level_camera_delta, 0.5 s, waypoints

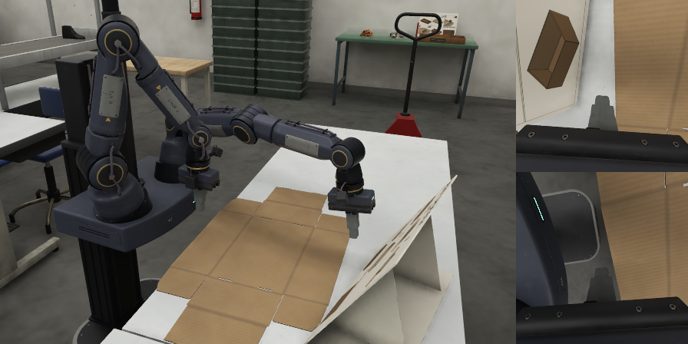R -160 624 1137, 0 100 1, 88 0 -47, 0. L 262 623 1001, 16 99 -6, -87 17 47, 0. Base. Camera 684, 1 41 91, 100 -1 0

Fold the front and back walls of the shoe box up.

R501532494501501500501 L496533497 B500500500
